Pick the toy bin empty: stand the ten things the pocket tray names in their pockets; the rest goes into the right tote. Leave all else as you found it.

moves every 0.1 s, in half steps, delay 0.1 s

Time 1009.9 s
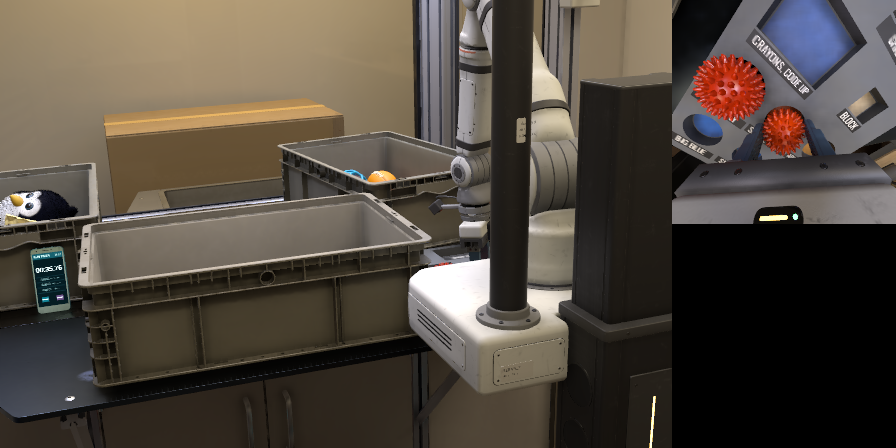C516 R566652642508600497540500592057e567503621

hold
R500498500500500500500
hold
R500500500
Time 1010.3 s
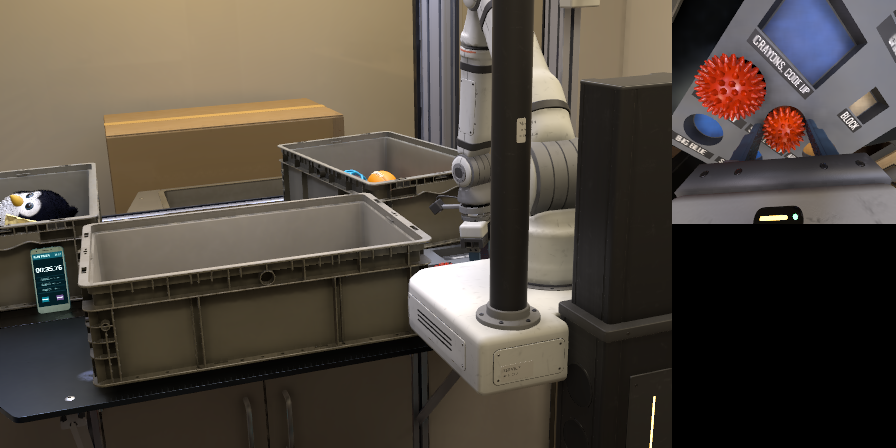C516 R566652642508600497540500592067e567502621

hold
R500486500
R498462500
R494438501
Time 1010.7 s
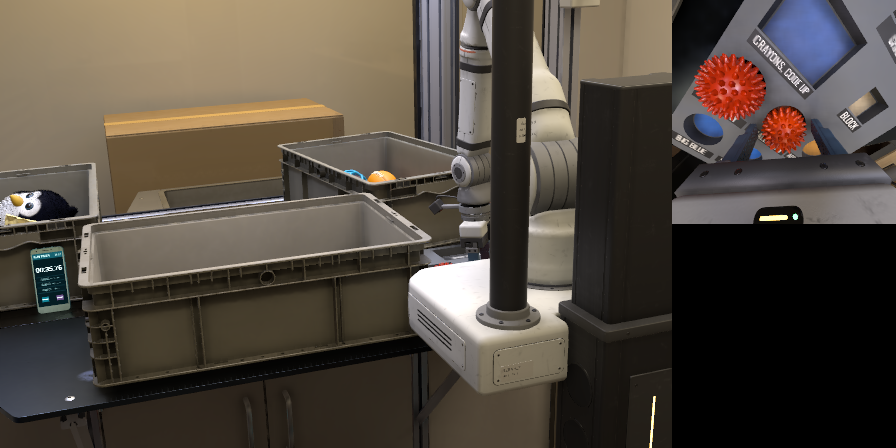C516 R566651642508600497540500592076e567502620

R486420500500502500500
R472412502502504500500
R454410503504506501500
R438412503504508501500
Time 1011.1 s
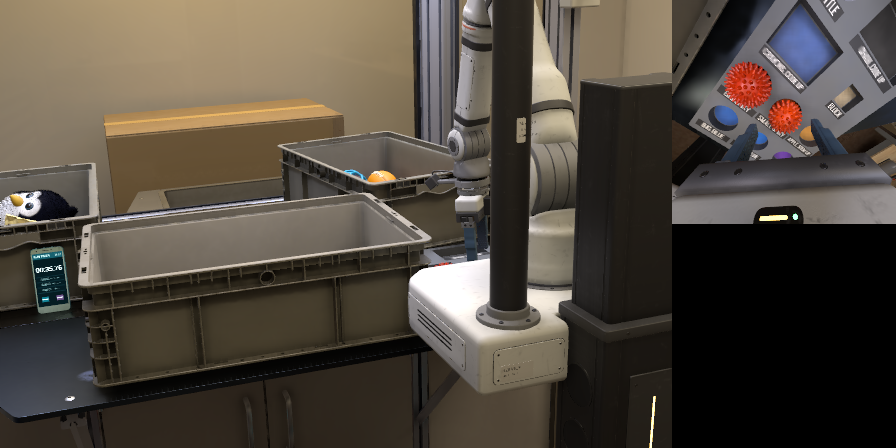C516 R563636642508600498541499591076e568492607

R428412505504510501500
R422416506507512503500
R418420506509514505500
R412432507511518506478
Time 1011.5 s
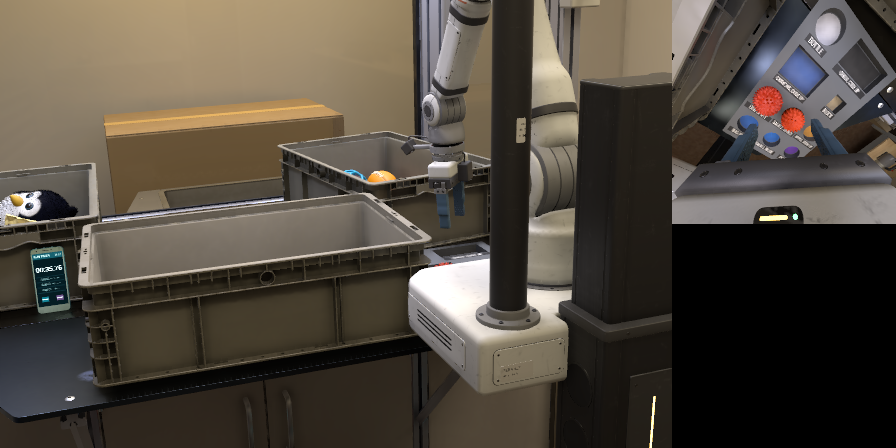C516 R549618643507600501547496588076e566484591

R406444508513524508500
R404460508516530510500
R410476507516532510500
R416490508516532512500
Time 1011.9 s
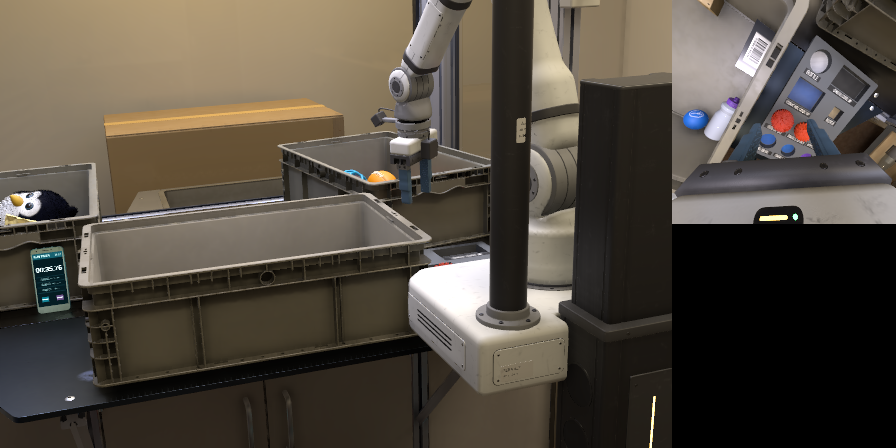C516 R531606644503599510561490578060e564481582

R421498510516532514500
R420502508516530514500
R416506507517530516500
R410514509515530516500
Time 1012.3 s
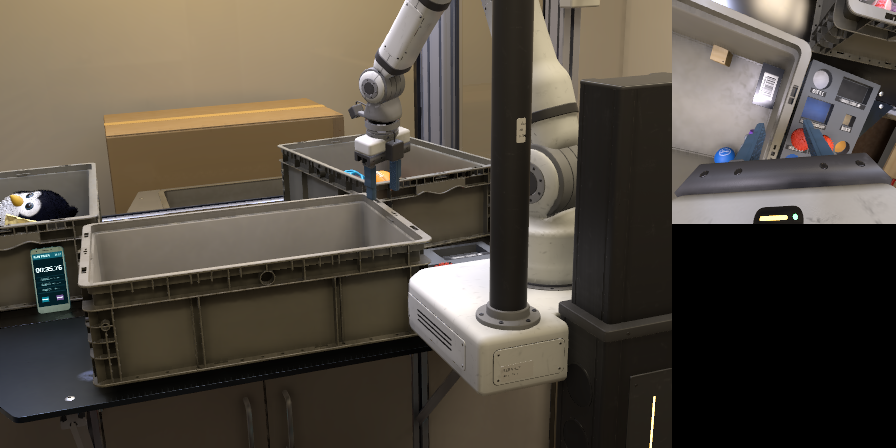C516 R514605645498598521578488561054e558482582

R406526508515530516500
R402536509513528516500
R404546506513526516500
R408554508510522515500
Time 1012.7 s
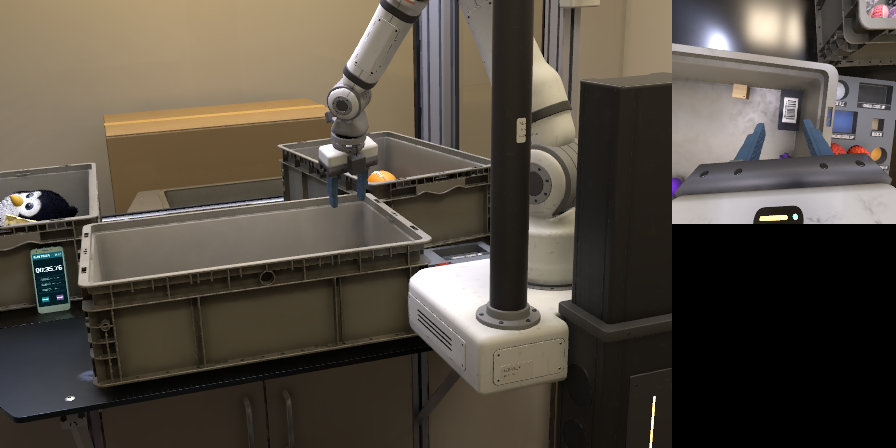C516 R495610647494595532590492543054e547487585

R412562507508518513500
R418566506505514509500
R424568505505510507500
R436562504505508507500
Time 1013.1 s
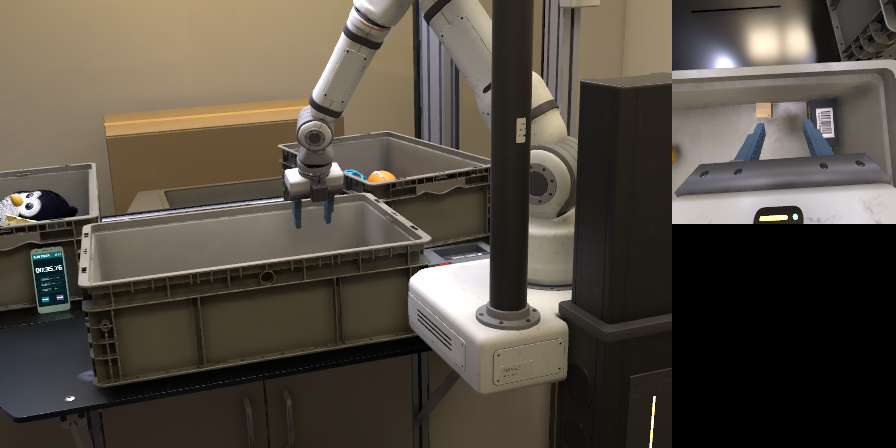C516 R477622648491592538595497530054e532496590

R452550503503506506500
R470530502503504504500
R486512502
R496504501
